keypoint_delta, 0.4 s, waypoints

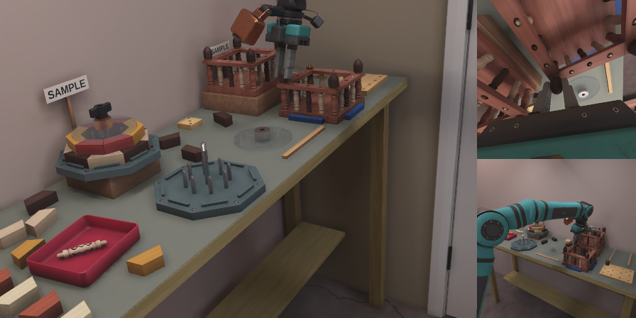R 81 350 1294, -18 97 -15, 65 0 -76, 22. Camera 1324, -4 41 91, 100 9 0

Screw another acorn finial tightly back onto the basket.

R506500472520500539455500565
